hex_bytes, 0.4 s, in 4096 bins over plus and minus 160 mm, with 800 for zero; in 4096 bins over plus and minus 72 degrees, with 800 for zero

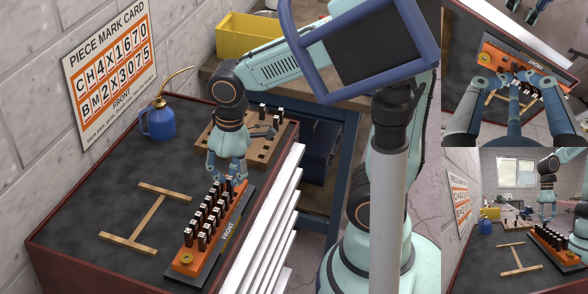R 3 809 873, -1 100 -2, -39 -2 -92, 11, tips 0 -12 145, 13 6 146, -13 6 147. Base. Camera 933, -1 64 77, 100 2 0

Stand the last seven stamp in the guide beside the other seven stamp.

8007EF89F7BB7F07E3FFF800800800800800800800800800800800800
